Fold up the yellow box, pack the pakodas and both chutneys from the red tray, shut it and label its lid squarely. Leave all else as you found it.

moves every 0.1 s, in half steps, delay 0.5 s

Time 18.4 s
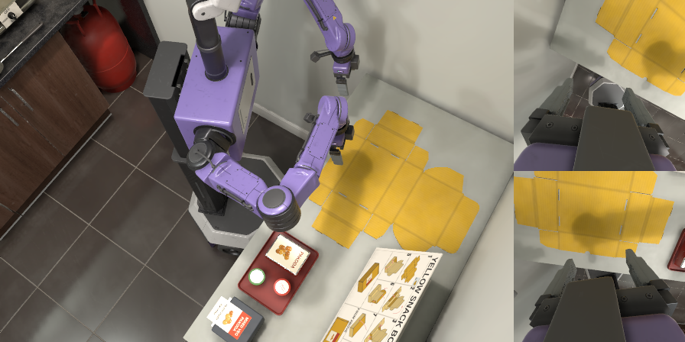C566 R539837407519598493466500406094e486772340 L553837469519598493466500406094e497731521

L499500502 B503499462
B503500472
R501500503 L501500503 B502500481
hold
L500500504
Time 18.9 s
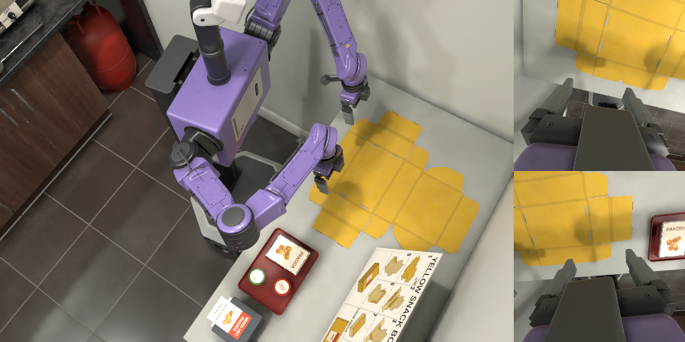C566 R531837387518598489448500414094e467772332 L556837445517598489448500415094e510731508

hold
hold
hold
hold
R536516476496500494460 L538512492497500497460
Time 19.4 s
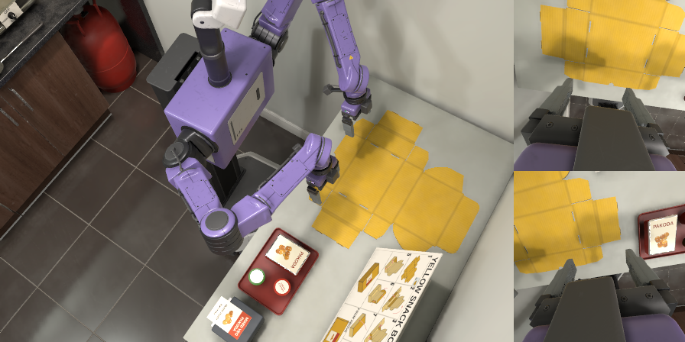C566 R527837380517598488442500419094e457772330 L556837436517598488442500419094e516731501

R571532454491500485460e522530500 L576524484496500494460
R601548433487500479460e529544499 L611536477493500491460
R616556424483498478460e534550501 L628542473493500491460
R620558419484498476460e533552503 L632544472492500488460
R618556419482498475484e537550509 L632542474492498488483
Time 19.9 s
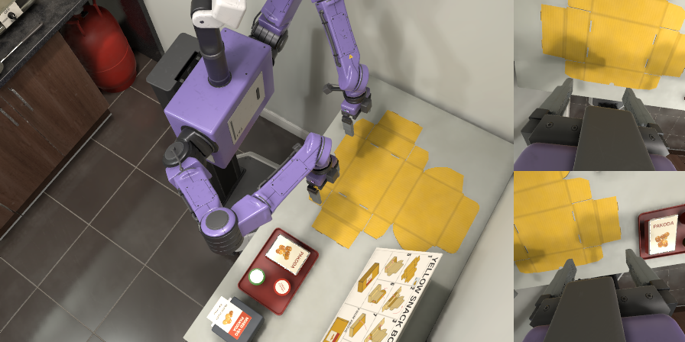C566 R527837381517598488442500418094e457772330 L556837437517598488442500419094e516731502

R617554421483500473500e537552511 L629540475493498486500
R617554421483500473500e538556513 L630540473492498488500
R620556419483500473500e542556519 L632542472492500488500
R620558419482498475500e544556525 L634542473492500488500
R617562421482498475500e546558530 L634542473492500488500
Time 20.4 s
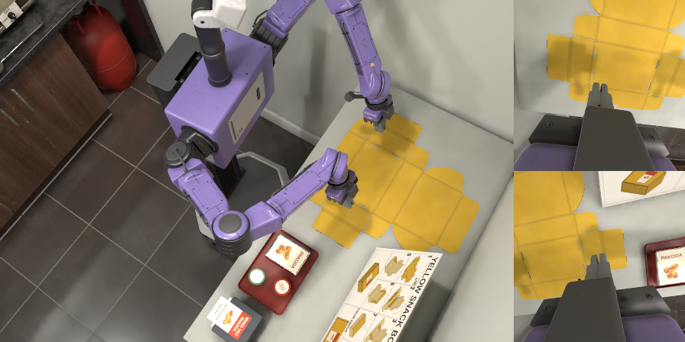C566 R546846368528594480442500418000e463778330 L577844432522596484442500419000e527737496

R611570425482498475500e546564534 L632542474493500486500
R598586430483498473500 L630542473493500486500
R585598435483498473500 L630544473493498486500
R567596448483498473500 L625552469490498487500
R550584462484498476500 L617564468490498487500
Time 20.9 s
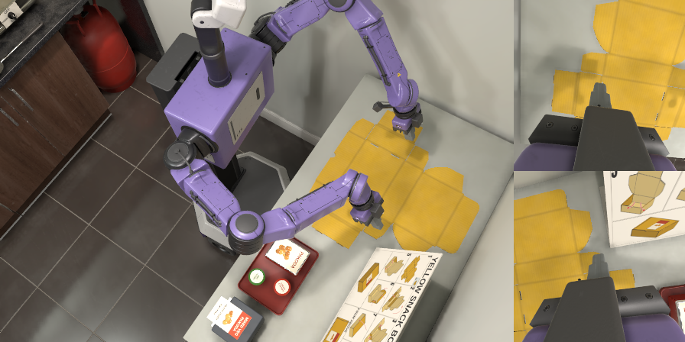C566 R568856353543585470442500418000e470788333 L601852427528594480442500418000e540749490

R531564478488498482500 L602582466490500487500
R516546492 L587592467492500488500
R505532498 L567590469492500488500
R502522501 L549578475492500488500
L529558482
